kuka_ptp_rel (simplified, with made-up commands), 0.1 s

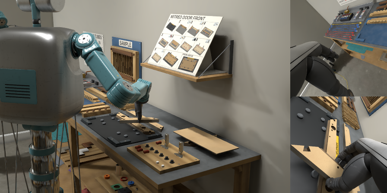R joints -43 39 31 122 63 -53 -26, 263 -418 54, 0 -1 -100, 94 34 0, 39, tips 16 19 124, 21 73 125, 4 73 125. L joints 62 84 -33 133 72 -95 62, 382 380 363, 0 0 -100, -94 -34 0, 96, tips 15 12 123, 21 -106 124, 4 -106 125. Torso joints 421. Base. Camera -1521 -893 656, 94 23 -25, 24 -97 0

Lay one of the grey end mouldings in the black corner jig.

R: PTP_REL {A1 -2.64, A2 -1.70, A3 2.41, A4 -0.69, A5 5.56, A6 -1.49, A7 -9.22}
R: GRIP(24.3)
L: PTP_REL {A1 -0.10, A2 0.07, A3 -0.04, A4 0.03, A5 -0.04, A6 0.13, A7 0.03}
